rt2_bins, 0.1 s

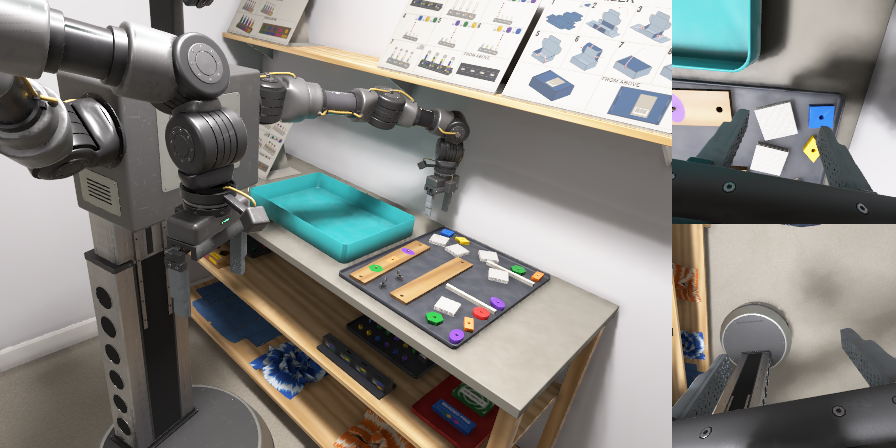R 421 -261 349, 0 0 -100, 13 -99 0, 110. L 402 765 107, 0 0 -100, 38 92 0, 69. Base. Camera 835 -656 733, -44 78 -44, 84 53 9

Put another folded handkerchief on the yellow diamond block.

0 128 128 128 128 128 128 0 128 128 128 128 128 128 95 142 128 123
